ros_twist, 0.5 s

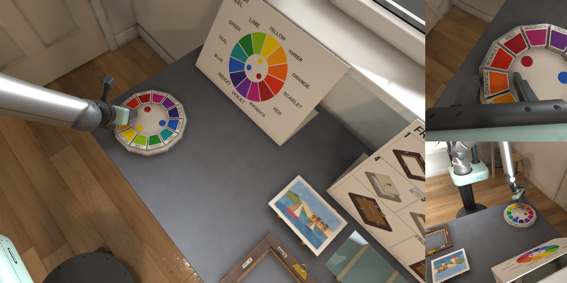R 550 319 34, 45 33 -83, 59 -81 0, 58. Camera 457 -178 771, 29 30 -91, 76 -65 3

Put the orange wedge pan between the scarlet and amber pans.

twist: {linear: {x: -0.034, y: -0.020, z: 0.127}, angular: {x: -0.01, y: 0.00, z: 0.00}}
gripper: {position: 0.095}
